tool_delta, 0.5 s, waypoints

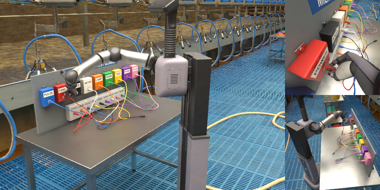R -475 524 1654, -71 69 16, 56 40 73, 0, tips 9 33 103, 13 55 107, 6 38 53, -8 36 47. Base. Camera 1530, 0 30 95, 100 0 0

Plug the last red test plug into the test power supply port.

R487504492502499498510t501492501i500504499m500499504r500499503 B500500500
